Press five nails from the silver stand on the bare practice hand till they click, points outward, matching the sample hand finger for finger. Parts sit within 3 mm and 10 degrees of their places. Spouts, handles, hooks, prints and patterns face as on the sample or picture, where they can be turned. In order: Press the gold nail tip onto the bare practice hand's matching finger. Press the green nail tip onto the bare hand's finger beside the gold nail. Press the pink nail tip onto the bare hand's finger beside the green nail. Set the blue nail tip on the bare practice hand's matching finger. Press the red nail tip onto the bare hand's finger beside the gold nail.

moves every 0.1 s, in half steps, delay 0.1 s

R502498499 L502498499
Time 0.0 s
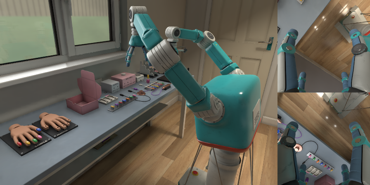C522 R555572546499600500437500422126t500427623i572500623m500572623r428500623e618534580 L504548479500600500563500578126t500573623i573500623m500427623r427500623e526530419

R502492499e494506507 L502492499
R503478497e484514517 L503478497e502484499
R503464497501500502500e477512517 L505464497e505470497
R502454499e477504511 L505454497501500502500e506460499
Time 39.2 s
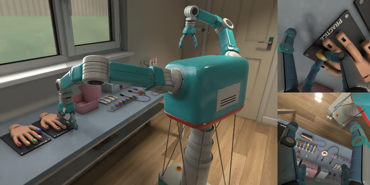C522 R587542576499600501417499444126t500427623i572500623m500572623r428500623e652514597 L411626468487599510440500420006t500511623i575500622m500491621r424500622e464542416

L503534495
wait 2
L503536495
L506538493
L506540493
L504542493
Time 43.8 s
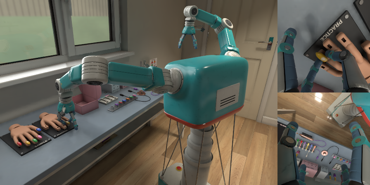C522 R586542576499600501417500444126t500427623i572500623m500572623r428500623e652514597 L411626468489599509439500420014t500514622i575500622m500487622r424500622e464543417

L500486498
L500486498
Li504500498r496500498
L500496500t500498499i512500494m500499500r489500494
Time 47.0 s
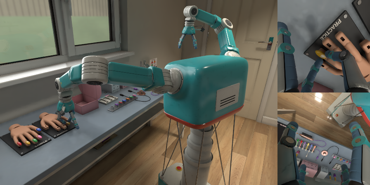C522 R586542576499600501417500444126t500427623i572500623m500572623r428500623e652514597 L411624468489599509439500420016t500515623i589500614m500486622r407500612e464542416

L505472503t500499500m500499500
L513464507i503500497
L525456514i503500497
L541452524i503500497
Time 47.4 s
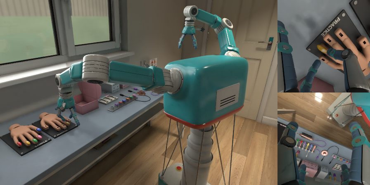C522 R586542576499600501417500444126t500427623i572500623m500572623r428500623e652514597 L412619469489599509439500420023t500518623i592500612m500482623r405500610e466540415

L559450535i504500496
L572450542
L579448548
L584452553
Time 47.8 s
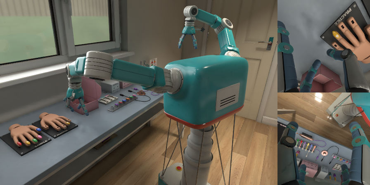C522 R586542576499600501417500444126t500427623i572500623m500572623r428500623e652514597 L424608476489599508439500420023t500518623i592500612m500482623r405500610e469537413

L585454556
L585458556
L585462558500498498500
L583466563
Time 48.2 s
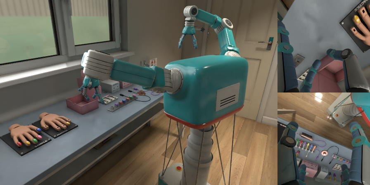C522 R586542576499600501417500444126t500427623i572500623m500572623r428500623e652514597 L443598488488599508439499420023t500518623i592500612m500482623r405500610e468536414

L582472567e462518555
L579480573e460514573
L576488578e458518589
L571500581e460524604
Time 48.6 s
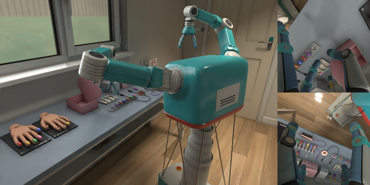C522 R586542576499600501417500444126t500427623i572500623m500572623r428500623e652514597 L461592503489599508440500420023t500518623i592500612m500482623r405500610e460540426

L566512586e467526611
L559522588e478524616
L553530589
L547540587
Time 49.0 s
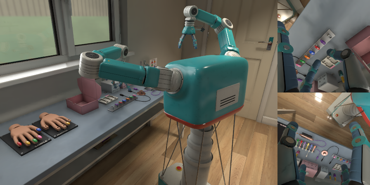C522 R586542576499600501417500444126t500427623i572500623m500572623r428500623e652514597 L475595522489599508440500420023t500518623i592500612m500482623r405500610e453545450

L543548587
L539550584
L535552578
L531552569
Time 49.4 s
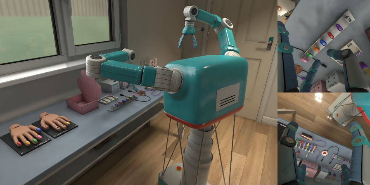C522 R586542576499600501417500444126t500427623i572500623m500572623r428500623e652514597 L484605541489599508440500420023t500518623i592500612m500482623r405500610e454553474

L525550558
L520544544
L515536532
L509528523
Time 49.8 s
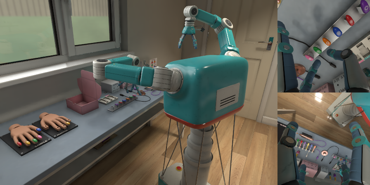C522 R586542576499600501417500444126t500427623i572500623m500572623r428500623e652514597 L490617555489599508440500420023t500518623i592500612m500482623r405500610e458561488

L505518512
L503506505
hold
hold
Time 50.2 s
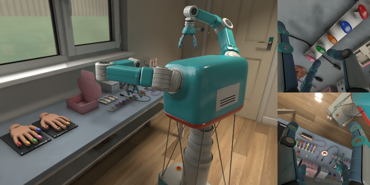C522 R586542576499600501417500444126t500427623i572500623m500572623r428500623e652514597 L491621558489599508440500420023t500518623i592500612m500482623r405500610e460564492

hold
hold
hold
L502496499
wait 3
L500498498
L500502498
L500510498
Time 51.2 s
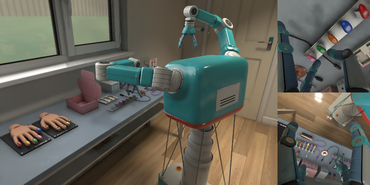C522 R586542576499600501417500444126t500427623i572500623m500572623r428500623e652514597 L491621558489599508440500420023t500518623i592500612m500482623r405500610e460563492

L500518498
L500520498
L500520498
L500512500
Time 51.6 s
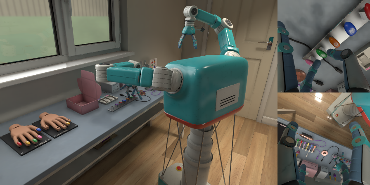C522 R586542576499600501417500444126t500427623i572500623m500572623r428500623e652514597 L491626558489599508440500420023t500518623i592500612m500482623r405500610e460566492

L500506500
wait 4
L502498499
hold
hold
